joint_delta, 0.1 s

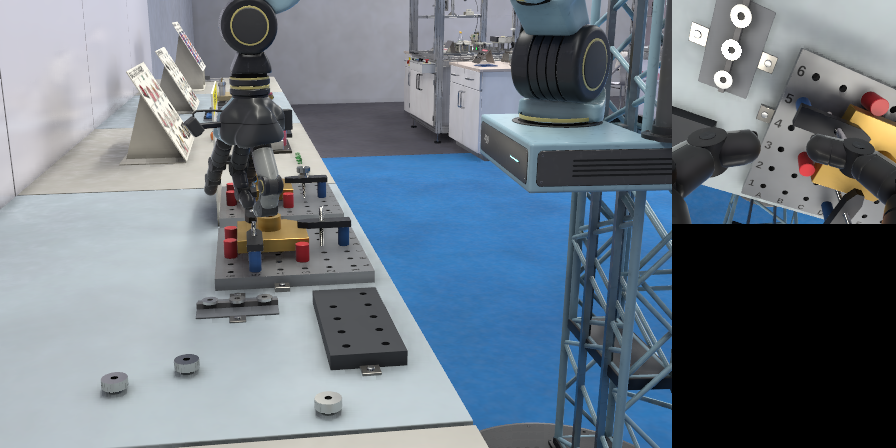R joints -43 31 -24 113 19 39 74, 604 245 128, 0 -1 -100, 41 -91 1, 34, tips 0 -30 158, 30 125 157, 0 28 160, -30 124 157. Torso joints 537. Base. Camera 521 1415 427, -4 -96 -27, -100 4 -1

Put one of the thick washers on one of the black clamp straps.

R509554532424503513470500t500500501i500501500m500500500 B500500500
